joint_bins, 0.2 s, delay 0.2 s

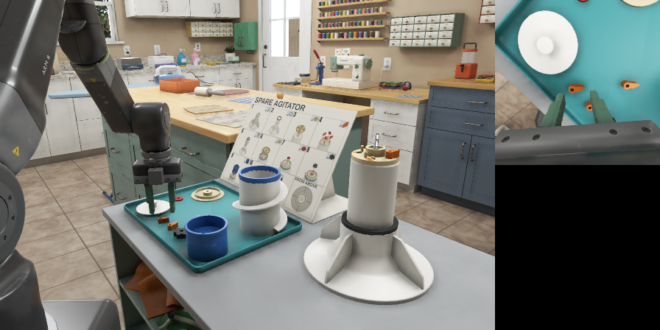R joints 5 52 86 0 41 -8, 566 -107 48, 0 0 -100, 6 -100 0, 39. Torso joints 453. Base. Camera -296 -319 437, 95 0 -31, -1 -100 -2

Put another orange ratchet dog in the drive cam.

128 130 128 128 127 128 91 128 128 128 128
